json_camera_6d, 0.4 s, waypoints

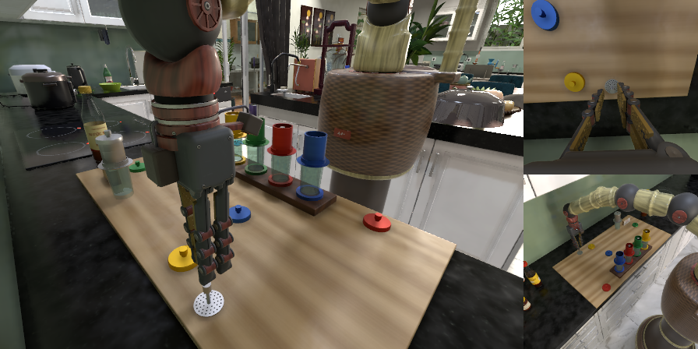R -74 109 338, 0 90 44, 69 31 -65, 28. Camera 341, 1 -90 -43
{"arm": {"position": [-0.074, 0.109, 0.338], "rotation": [0.720, -0.308, 0.622, 0.694, 0.314, -0.648], "gripper": 0.028}}

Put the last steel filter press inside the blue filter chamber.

{"arm": {"position": [-0.078, 0.124, 0.337], "rotation": [0.719, -0.298, 0.628, 0.695, 0.310, -0.649], "gripper": 0.028}}
